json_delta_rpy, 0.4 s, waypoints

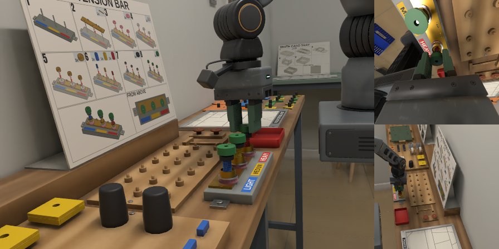R 309 280 70, -2 2 -100, 98 -20 -3, 26. Camera 182 906 202, 36 -91 -19, -93 -35 -8

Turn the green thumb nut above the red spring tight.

{"arm": {"position": {"x": -1.1, "y": -0.5, "z": 0.0}, "rotation": {"roll": -0.3, "pitch": 0.4, "yaw": -9.9}, "grip": 0.39}}
